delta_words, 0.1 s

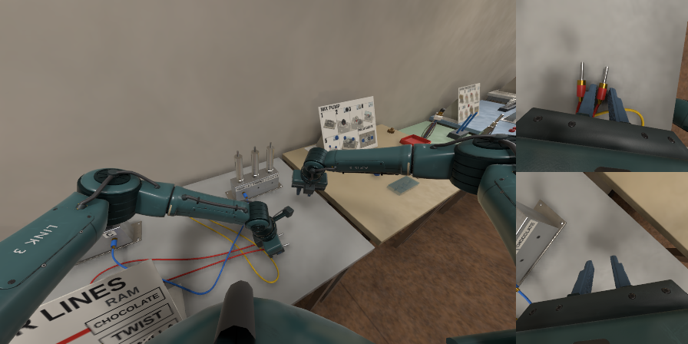R 178 483 468, 5 95 32, 99 0 -16, 31. L 63 561 290, 32 94 10, 30 0 -95, 22. Base. Camera 577, 0 63 78, 100 0 0

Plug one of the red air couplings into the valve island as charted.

R right 0 L right 0 close 22 B500500500
